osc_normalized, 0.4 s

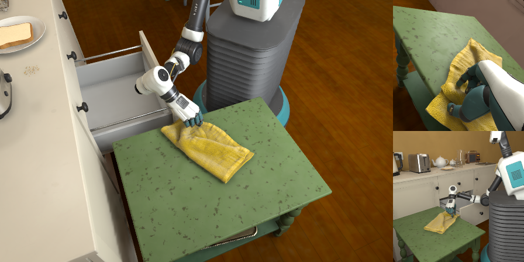R 511 -27 554, -13 9 -99, 12 99 7, 23, tips 15 21 124, 15 74 125, 6 43 74, -10 40 66, -21 39 59. Camera 1096 311 1383, -53 -29 -80, -48 88 0

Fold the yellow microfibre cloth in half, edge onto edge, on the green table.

[-0.001, -0.017, 0.009, -0.063, 0.007, 0.015, 0.13, -0.003, -0.051, -0.007, -0.005, 0.047, 0.000, 0.000, 0.000, 0.000, 0.000, 0.000, 0.000, 0.000, 0.000, 0.000]
